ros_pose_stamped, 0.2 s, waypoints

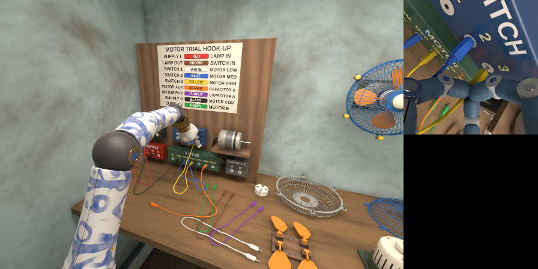R 698 29 209, 67 -6 -74, 31 -88 35, 1, tips 0 -9 133, 5 3 130, -8 6 133. Base. Camera -66 -306 547, 88 35 -33, 37 -93 2
pose: {position: {x: 0.6976, y: 0.0289, z: 0.2094}, orientation: {x: 0.907, y: 0.212, z: 0.345, w: 0.112}}
gripper: {position: 0.0011}
thumb: {thumb_x: 0.0000, thumb_y: -0.0091, thumb_z: 0.1330}
index: {index_x: 0.0052, index_y: 0.0034, index_z: 0.1301}
middle: {middle_x: -0.0084, middle_y: 0.0061, middle_z: 0.1333}
base: {forward: 0.0000, left: 0.0000, turn_left: 0.000}

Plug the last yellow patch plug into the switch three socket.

pose: {position: {x: 0.7012, y: 0.0280, z: 0.2083}, orientation: {x: 0.905, y: 0.212, z: 0.351, w: 0.114}}
gripper: {position: 0.0062}
thumb: {thumb_x: 0.0000, thumb_y: 0.0099, thumb_z: 0.1170}
index: {index_x: -0.0138, index_y: -0.0086, index_z: 0.1101}
middle: {middle_x: 0.0146, middle_y: -0.0089, middle_z: 0.1083}
